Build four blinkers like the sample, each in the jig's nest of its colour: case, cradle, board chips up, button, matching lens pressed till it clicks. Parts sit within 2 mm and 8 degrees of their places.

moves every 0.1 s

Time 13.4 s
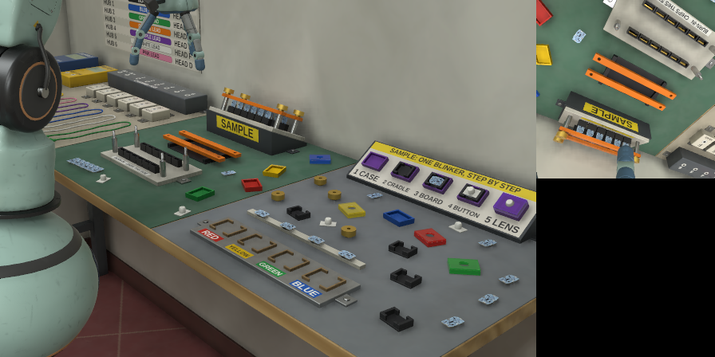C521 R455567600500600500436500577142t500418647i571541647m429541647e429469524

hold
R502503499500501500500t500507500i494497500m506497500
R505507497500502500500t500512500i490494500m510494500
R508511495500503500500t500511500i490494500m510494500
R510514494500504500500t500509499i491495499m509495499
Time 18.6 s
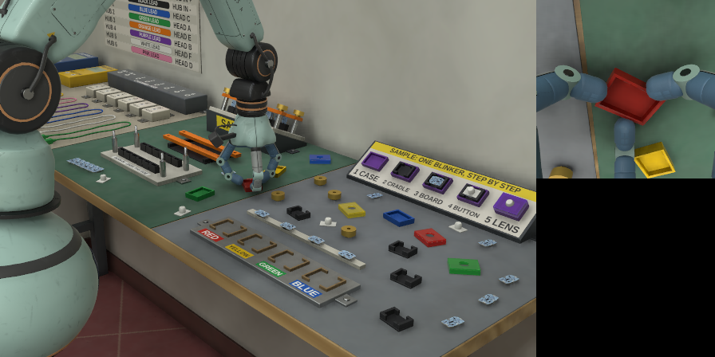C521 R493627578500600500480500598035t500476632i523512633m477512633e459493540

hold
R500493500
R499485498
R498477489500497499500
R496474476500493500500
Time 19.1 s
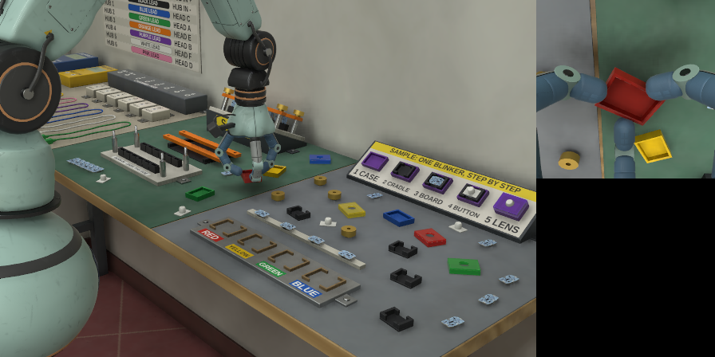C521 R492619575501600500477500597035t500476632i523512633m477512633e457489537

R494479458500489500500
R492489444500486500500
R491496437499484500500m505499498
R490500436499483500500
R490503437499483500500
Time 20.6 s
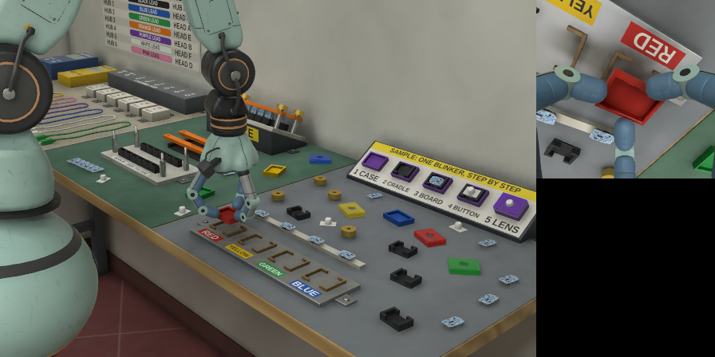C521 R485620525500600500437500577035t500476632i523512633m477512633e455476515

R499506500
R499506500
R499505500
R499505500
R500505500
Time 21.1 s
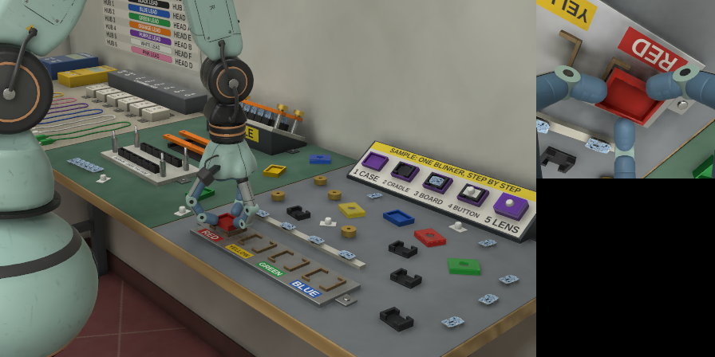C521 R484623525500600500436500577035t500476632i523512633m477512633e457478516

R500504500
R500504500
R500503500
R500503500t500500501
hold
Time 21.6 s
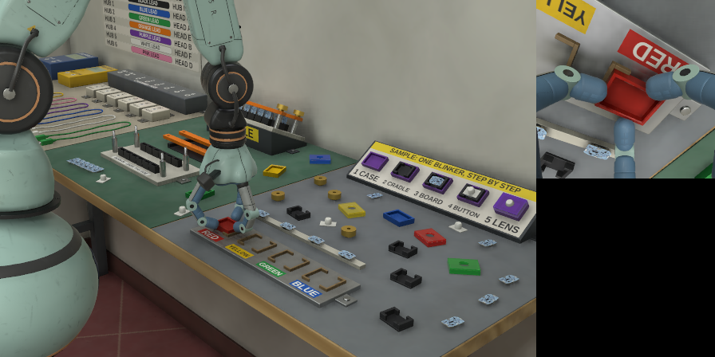C521 R484625525500600500436500577035t500476632i523512633m477512633e459479517

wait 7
Ri496499498m504500498
Ri499500500m501500500
Rt500498500i501501500m499501500
Rt500496500i503502500m497502500
hold
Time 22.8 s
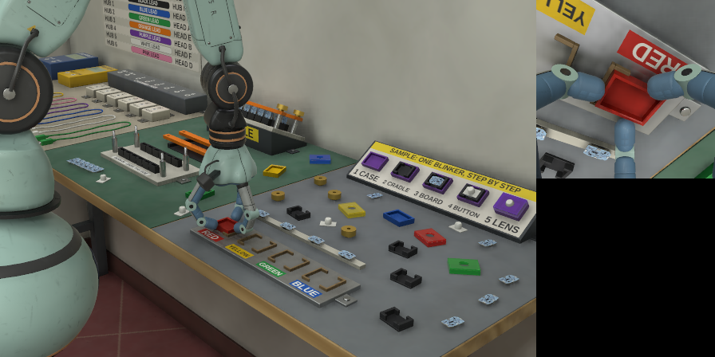C521 R484625525500600500436500577040t500473632i525513633m475513633e459479517

Rm498501500
Rt500499500
Rt500499500
Rm500501500
hold
Ri499501500
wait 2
R500493499
R501485501500501500500t500497500i502501500m499501500
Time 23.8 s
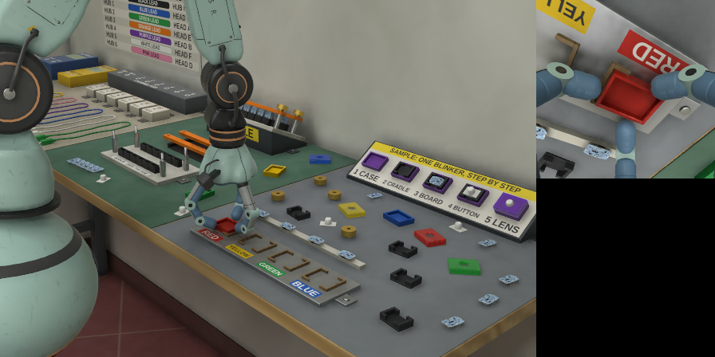C521 R484624525500600500436500577043t500471632i525515633m474515633e458478516

R503479510500505500500
R506477523500509500500t500498500
R510485537500515500500i501500500m499500500
R514495548500520500500
R515500555500523500500
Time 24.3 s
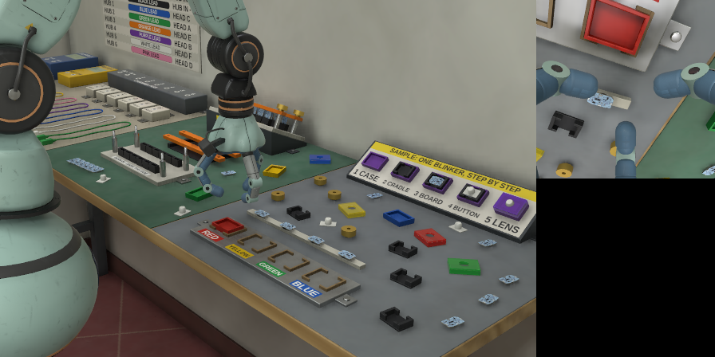C521 R488615540500600500454501589047t500468632i527516633m473516633e452476519

R516501560501525500500
R517500561501526500500
R517500561501527500500
R517501561501526500500
R517502560501526500500
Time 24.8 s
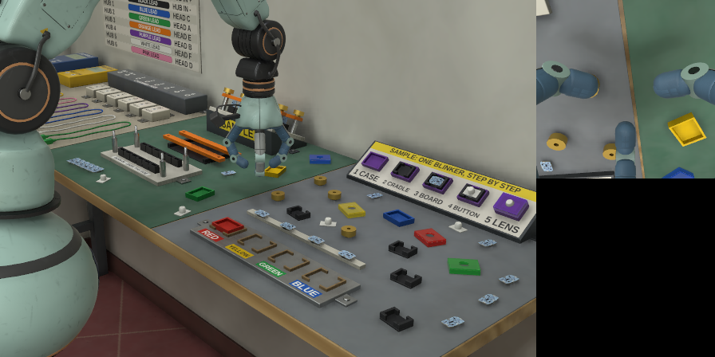C521 R497615573500600499501501600047t500468632i527516633m473515633e457486534

R516503557501525500500
R514505553501522500500
R511508541501517499500
R508510530501513499500
R505507515501507500500
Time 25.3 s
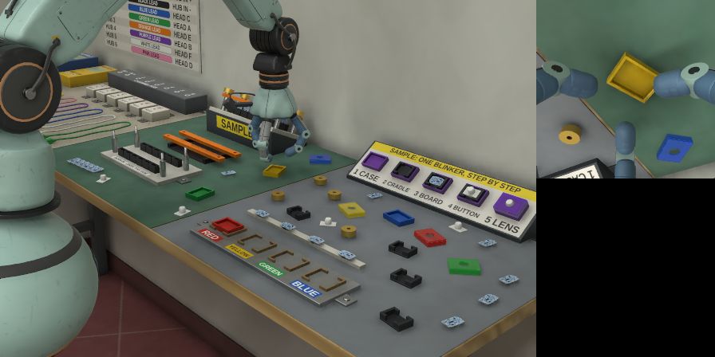C521 R504618597500600499536500593047t500468632i527516633m473515633e461500546

hold
hold
hold
R498507498500501500500
R497515497500502500500
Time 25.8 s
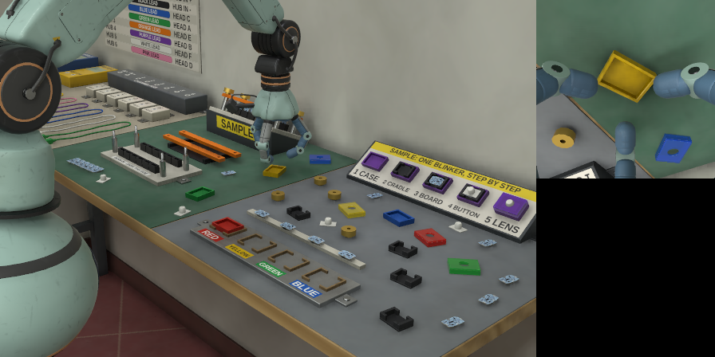C521 R504620598500600500539500592047t500468632i527516633m473515633e461502547

R498516498
R500514499
R501509500
R500505501t500505500i495497500m505498500
R500502500t500510500i491495500
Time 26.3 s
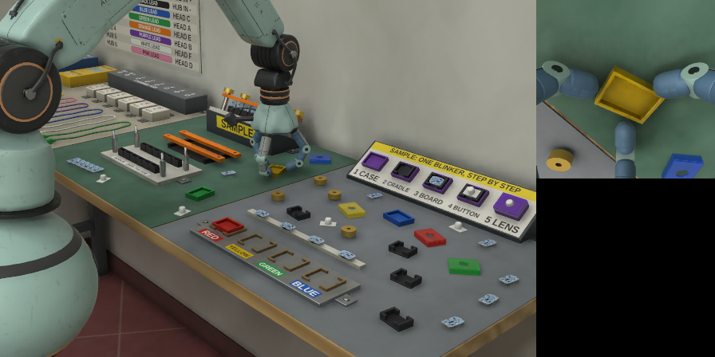C521 R504626598500600500540500592046t500469632i527515633m473515633e463505549

R499501499t500510500i495497500m505497500
Rt500505500i495497500m505497500
Rt500499499i497499498m503498498
Rt500499499i495498497m505497497
Rm505498497
R500499500t500501499
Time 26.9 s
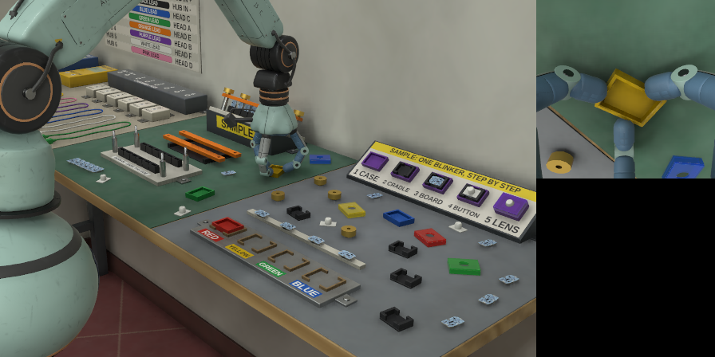C521 R504627598500600500540500592035t500476632i522512633m476512633e463505549

R500492500i496499498
R500485498
R499477489500496500500
R499473477500491500500
R498480463500487500500
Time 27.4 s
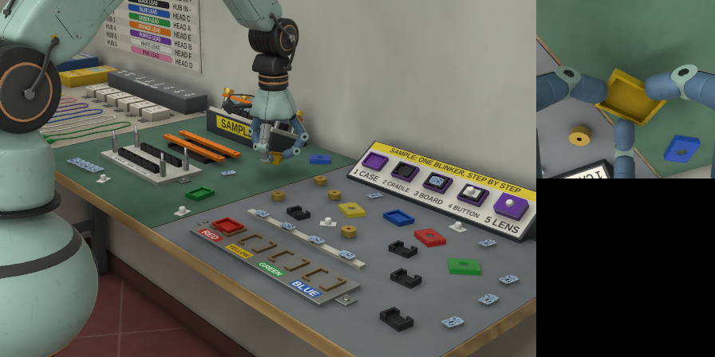C521 R503616591500600501531499595035t500476632i523512633m476512633e460497544

R497490451500483500500
R495496444499479500500
R495498441499478500500
R495499439499478500500
R495500438500477500500
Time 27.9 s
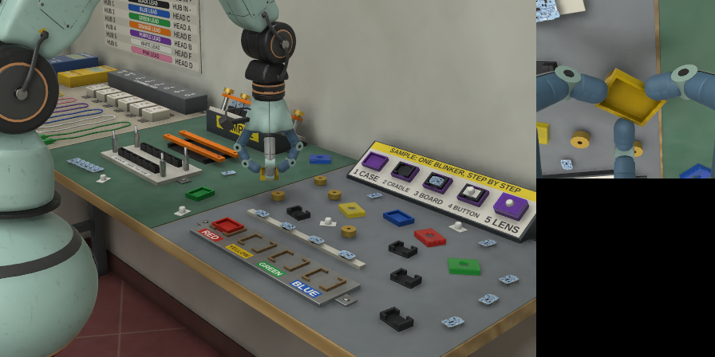C521 R501615560500600501493499600035t500476632i523512633m476512633e458484529

R495500438499477501500
R495500438499477501500
R495501438499477500500
R496501440499477500500i495499498
R496503443499479500500
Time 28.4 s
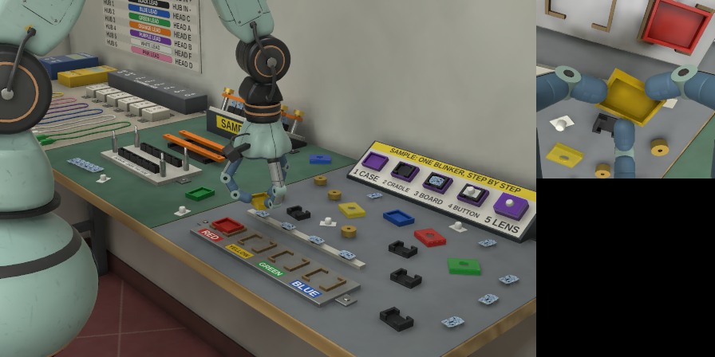C521 R498615527500600501452499588035t500476631i523512633m476512633e457477514

R496506447499480500500
R497509458499484500500
R498510470499489500500
R499507485499494500500
R500503495m504498498
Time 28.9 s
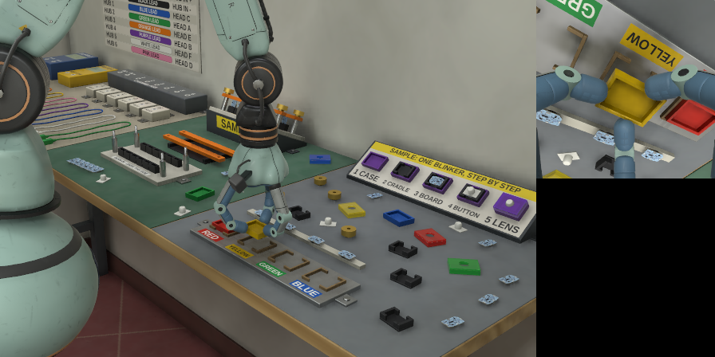C521 R497619510500600500435500576035t500476631i523512633m476512633e460477507

hold
hold
Rm505499498
R500502501i496499498
R500505501
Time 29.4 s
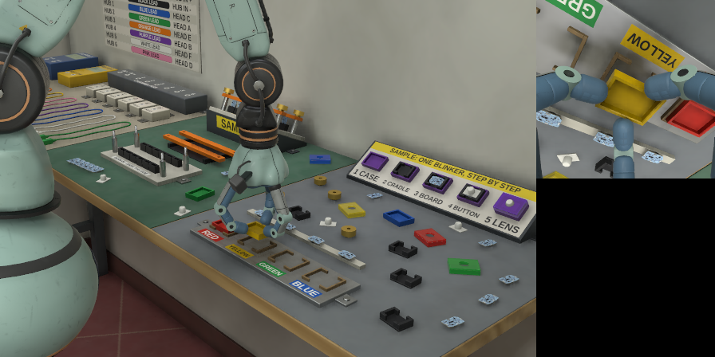C521 R497620510500600500435500576035t500476631i522511633m476512633e461478507

R500506500500500499500
R500506500
R499506500
R499505500499501500500
R500504500
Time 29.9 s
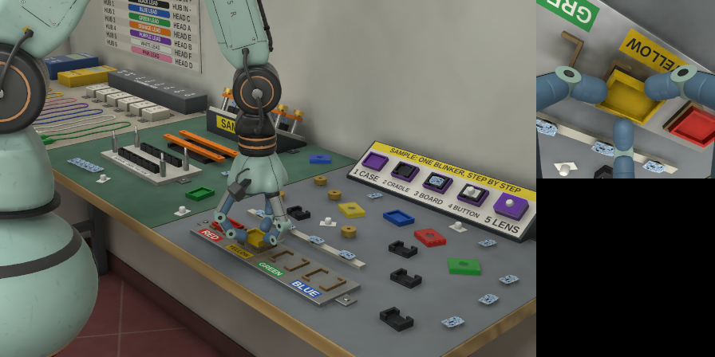C521 R497623510501600499435501576035t500476631i522511633m476512633e463479508

R500504500
R500504500
R500504500
hold
R500501500
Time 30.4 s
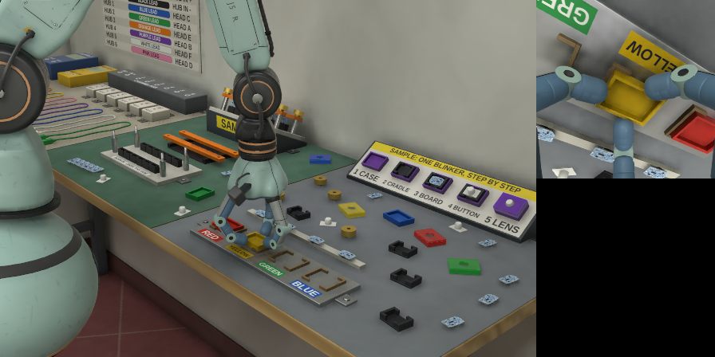C521 R497625510501600499435501576034t500476631i522512633m476512633e465481508

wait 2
Ri497499498m503500498
Ri499500500m501500500
Rt500499500i501501500m499501500
Rt500496500i503502500m497502500
hold
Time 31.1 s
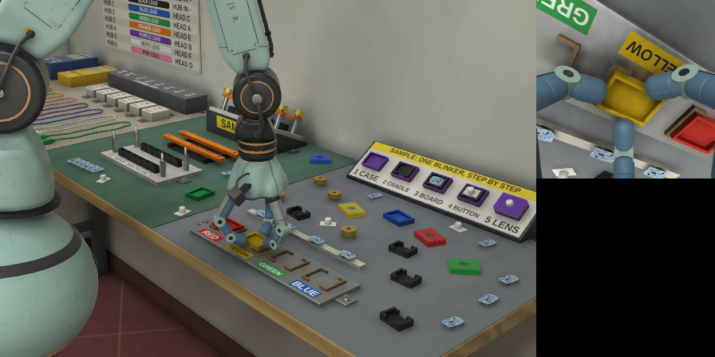C521 R497625510501600499435501576037t500475631i523512633m475512633e465481508

Rt500497500i503502500m498501500
Rt500498501m500501500
Rt500498501m501501500
Ri500501500
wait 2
R500493500
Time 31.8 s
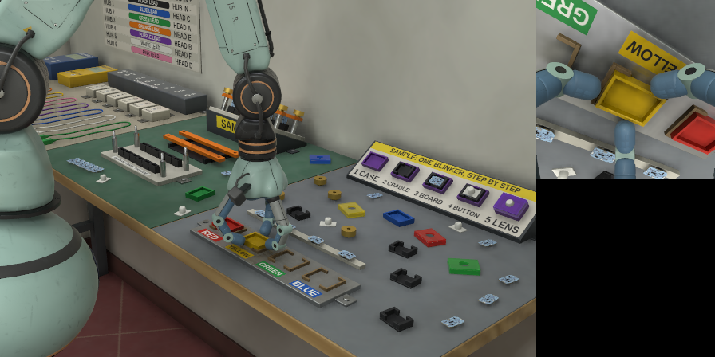C521 R497624510501600499435501576043t500471632i526515633m474514633e465481508

R500485501t500498500i501501500m498502500
R496479508500506500500
R491479517500512500500
R485486528500520500500
R481495537501527500500
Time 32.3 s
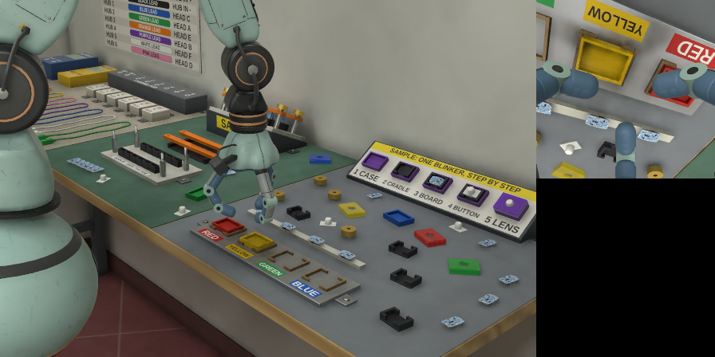C521 R492616519501600499454502589047t500469632i527515633m472516633e455475510

R478500544501531500500
R477500546501533500500
R476500548501535500500
R476500548501535500500
R476501548501535501500
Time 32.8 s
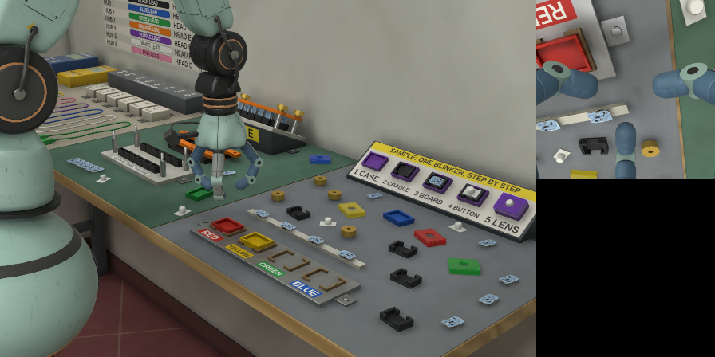C521 R480615544501600499515501599047t500469632i527515633m472516633e449475520

R476501548501535501500
R478502545501532500500
R480505541501529500500
R484508532501524501500
R488510523501517501500
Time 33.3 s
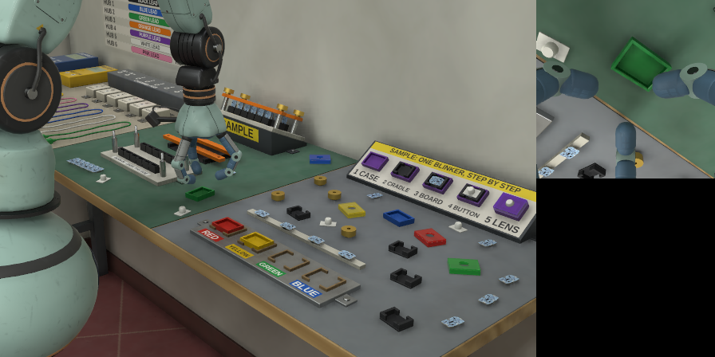C521 R469618565500600499562501578047t500469632i527515633m472516633e445478531

R494507512501509500500
R498503504501503500500
hold
hold
R499508500
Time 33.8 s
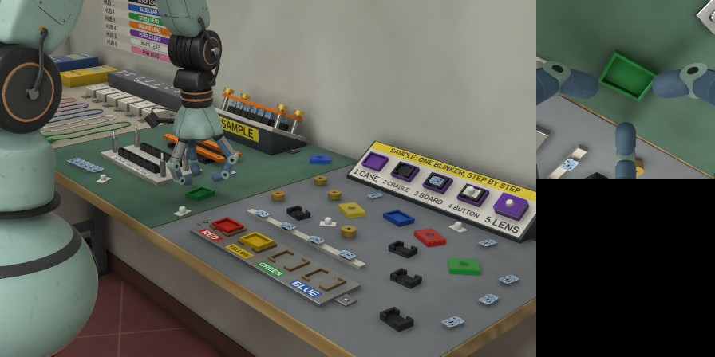C521 R468620567500600500566500575047t500469632i527515633m472516633e446479533

R497515499500501500500
R497516499
R499514500
R501510501
R501505501t500505500i495497499m505497500
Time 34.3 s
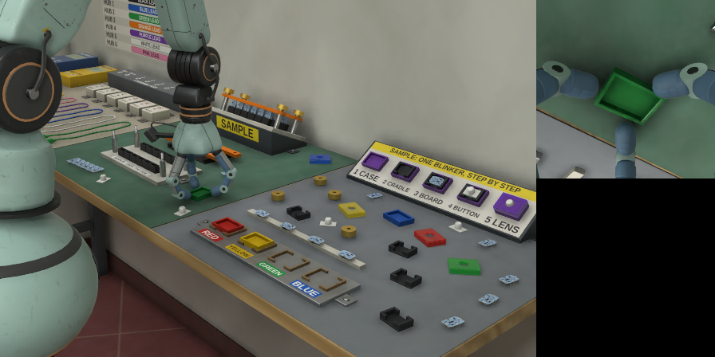C521 R467627567500600500567500574047t500469632i527515633m472516633e449484538

R500501500t500510500m509494500
Ri495497500m509495500
Rt500505500i496498500m505497500
Rt500499499i497498498m502499498
R500501500t500500499i494498497m504499497
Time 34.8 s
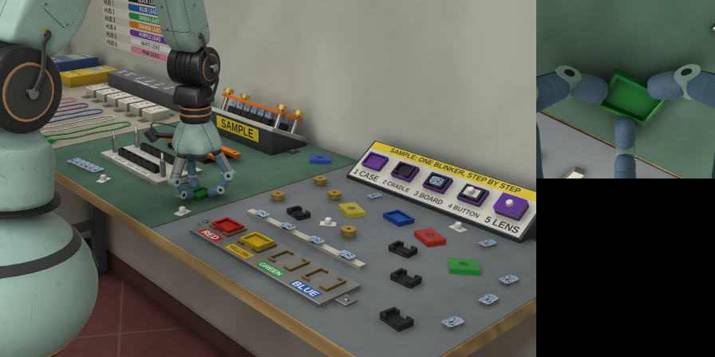C521 R467627567500600500567500574035t500476633i524513633m477512633e449484538

hold
R500499500i496499498m504500498
R500493500t500500499
R501485498500501500500
R504477492500505500500i497499499m503499499
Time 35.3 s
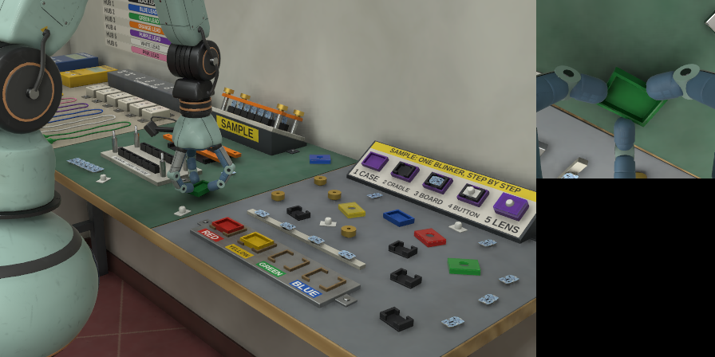C521 R468622566500600500568500573035t500476631i524512633m477512633e447482536

R509474484500511500500i496499498m503499498
R510482481500513500500t500501500m504499498
R506493489500508500500
hold
hold
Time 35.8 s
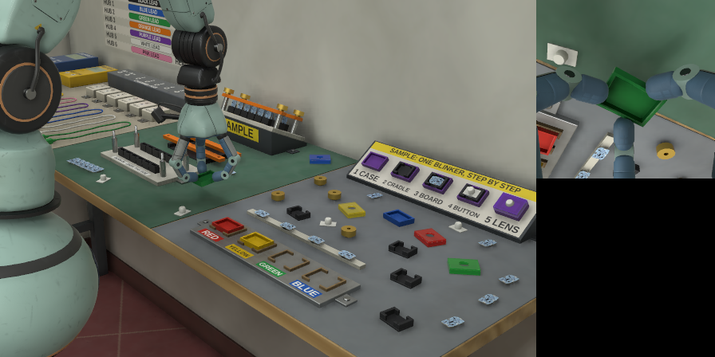C521 R471616561500600500577500563034t500477631i523512632m477512633e445476528

R500500500500500500500
hold
R500495500
R500488500
R503492494500504500500
